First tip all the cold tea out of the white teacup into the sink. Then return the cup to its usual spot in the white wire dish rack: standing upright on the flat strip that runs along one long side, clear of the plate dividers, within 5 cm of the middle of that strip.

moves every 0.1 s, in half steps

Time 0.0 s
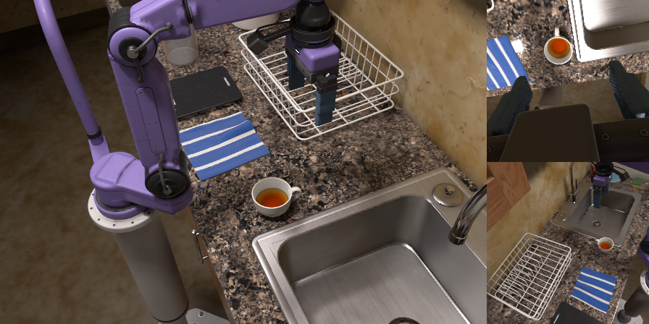C547 R519638405500600500536500407094e453592395

R500500500500500500497
R498508501500502500500
R493520504498504501489
R485540510496508505500
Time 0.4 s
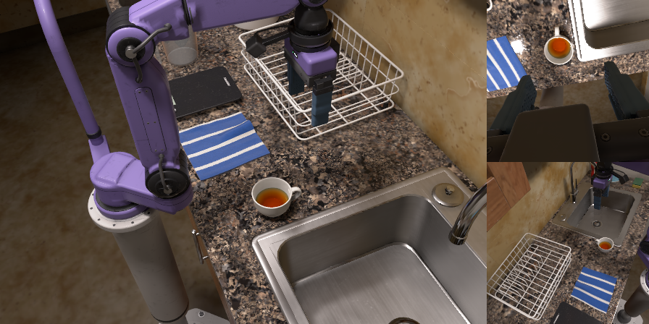C547 R518641406499600499534499406083e453592395

R479564516492512506488
R473584521491516509500
R467598524489520510489
R466606525489522513500
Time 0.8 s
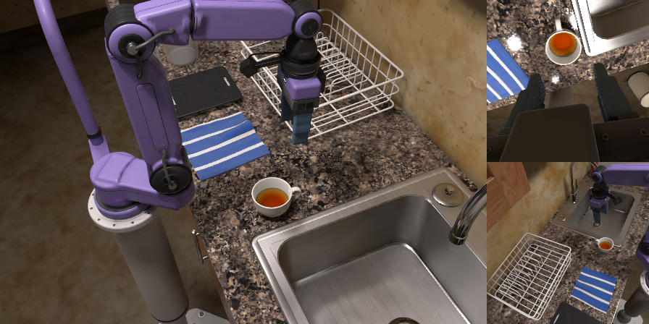C547 R511661411491599492521494402060e452592397

R465606523490522512490
R465604523492522511500
R465600523492520511494
R470590520492516511500
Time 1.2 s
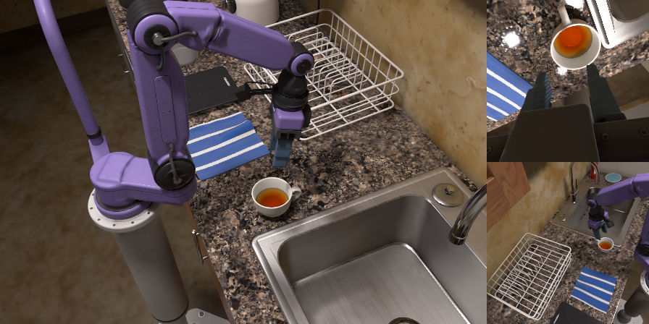C547 R504684416481597487506488401044e459593403

R477574517496514509500
R483554511498510505500
R490534507499506503500
R496516505
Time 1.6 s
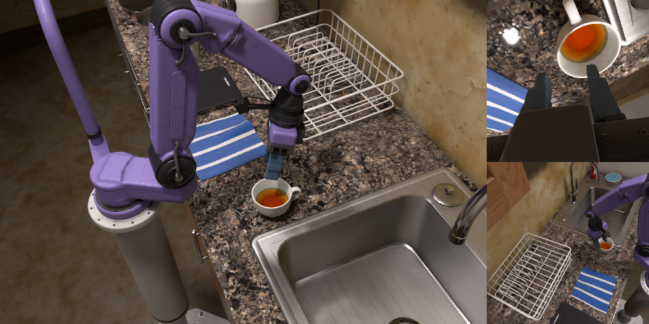C547 R501695418476596487500486401044e468594407

R500504500500500500497
R500500500500500500497
R500500500
hold
R500500500500500500497
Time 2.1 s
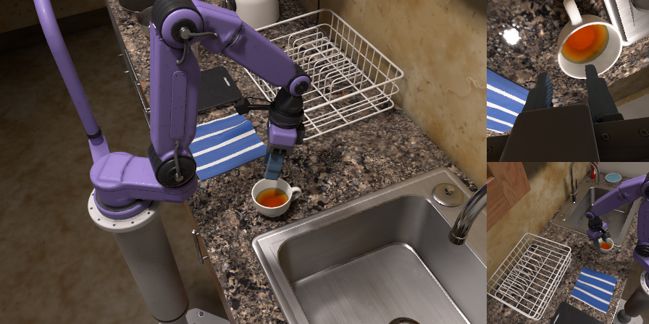C547 R501695418476596487500486401041e468594407

hold
hold
R500506500
R500514500
R498526501
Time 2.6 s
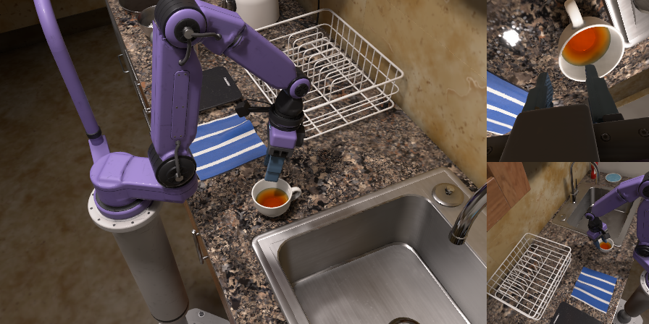C547 R501696418476596487500486401041e469594408

R498538501
R498542501
R496540502
R498530501
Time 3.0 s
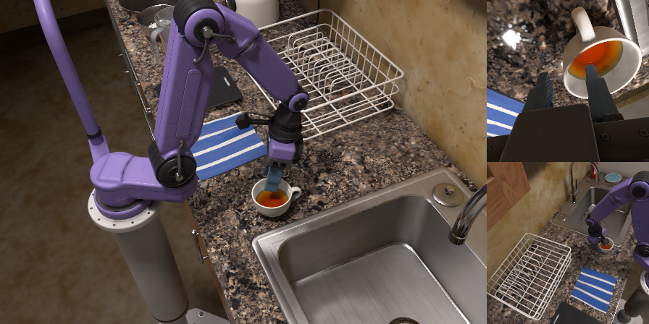C547 R500706418476596487500486401041e476596411

R500518500500500500460
hold
R500502500
hold
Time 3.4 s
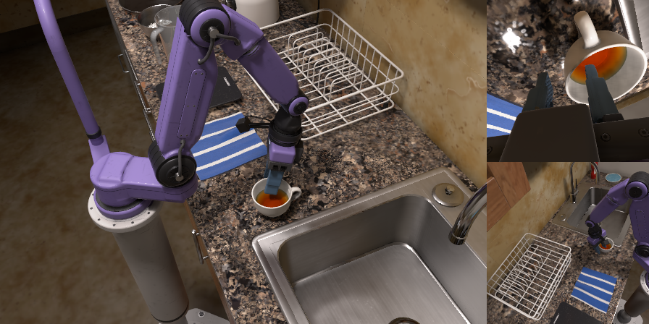C547 R500708418476596487500486401036e478597412

hold
hold
hold
hold
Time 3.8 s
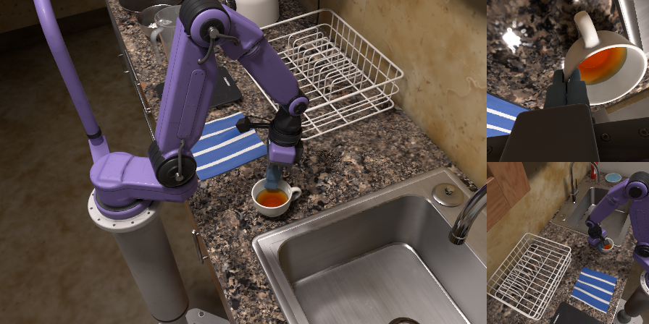C547 R500708418476596487500486401006e478597412

hold
hold
R500494500
R501486497500498500500
R508478494500494500500
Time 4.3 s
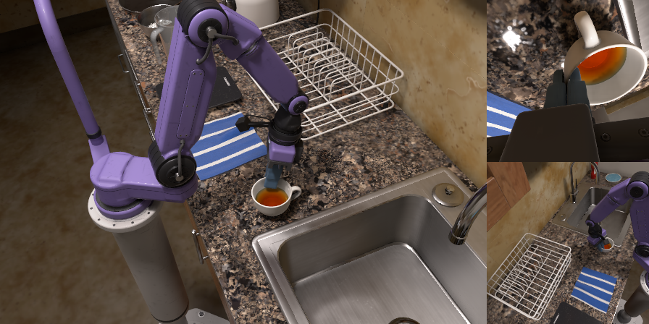C547 R500706418476596487501487401006e477597411

R516474487498492501500
R527472474498484501500
R538474464500476500500
R551482451500470500500
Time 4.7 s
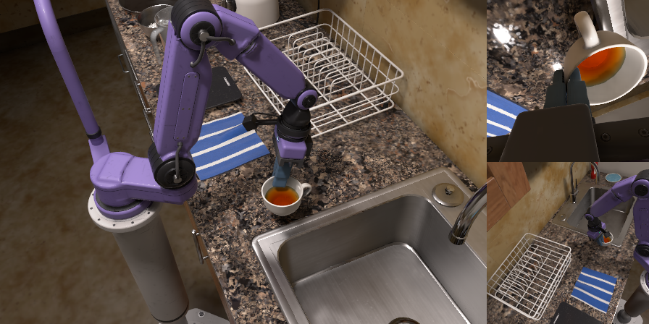C547 R506701413478596484513487402006e475596408

R560490441500464500500
R566494436499460498500
R571498433499460498500
R572498430497458499500
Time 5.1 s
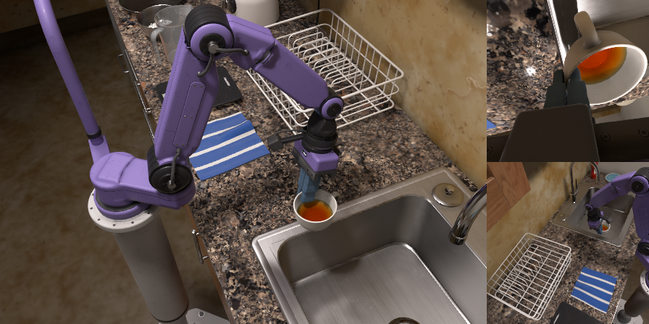C547 R518699401483596479537487408006e481598403

R571498429497458499500
R570498431499460498500
R567498435500460500500
R558498442499466498500
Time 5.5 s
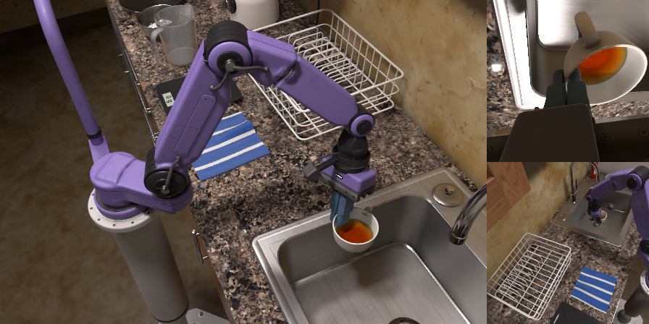C547 R536699384490596474567487427006e488602397

R548498454499474498500
R535498468499482498500
R521498480499488498500
R509498491
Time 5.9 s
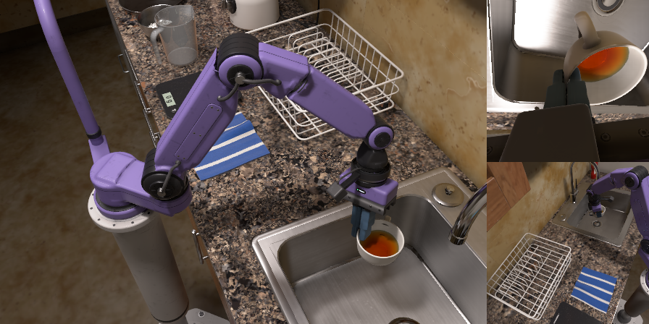C547 R543699376495596473577486438006e492605393

hold
hold
R501498502506500499500
R502496504516500496500
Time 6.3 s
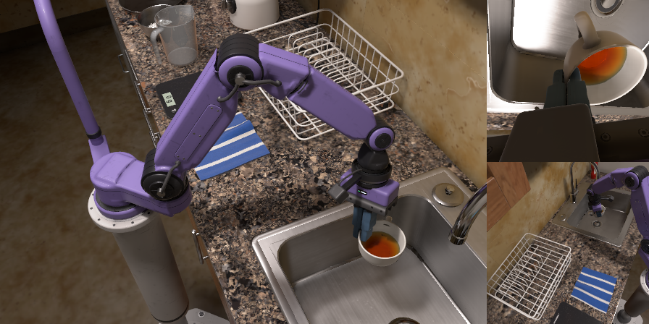C547 R544699376495597475577487438006e491605392

R500494504528500494500
R499492507542500494500
R501490506553500493500
R501488506558500490500e492502450
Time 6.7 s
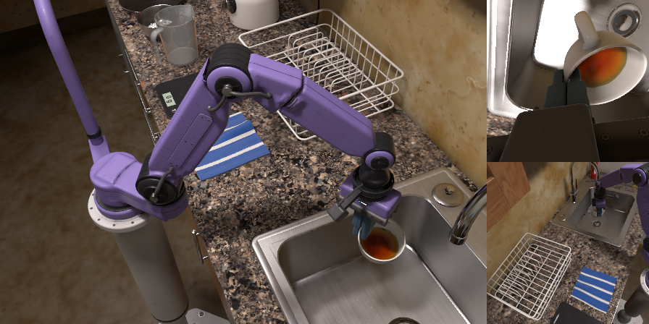C547 R544698377500600505577503436006e488604384

R501486506558502490500e498506454
R503486505553502490500e506512456
R503486501549500490500e510516459
R501488502545500492500
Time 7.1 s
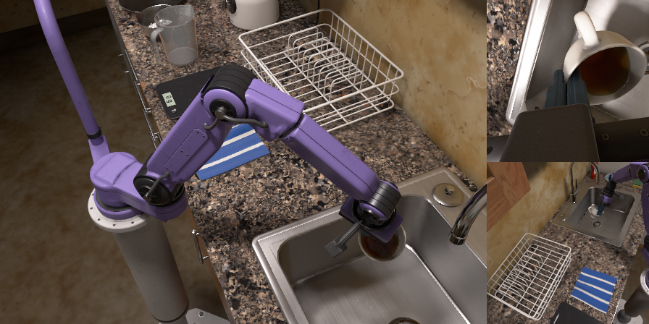C547 R544695378507589545578524442006e489606374

R500490500544500493500
R499490498544500493500
R499490498544500493500e518532461
R501488497544500493500e522536465
